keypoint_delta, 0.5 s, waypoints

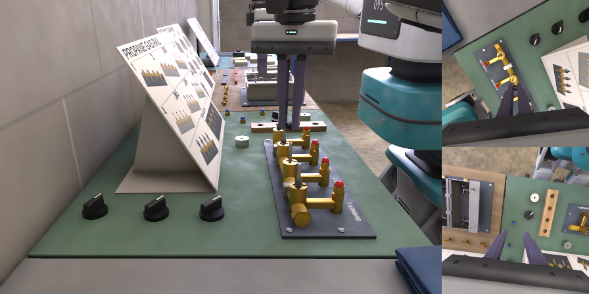R 116 169 1033, 0 100 0, -5 0 -100, 47. L 114 188 580, -1 100 1, -94 -1 35, 11. Base. Camera 316, -1 37 93, 100 3 0

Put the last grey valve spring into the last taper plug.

R500500500499500500499500500 L502499491512500495492500502 B500500500
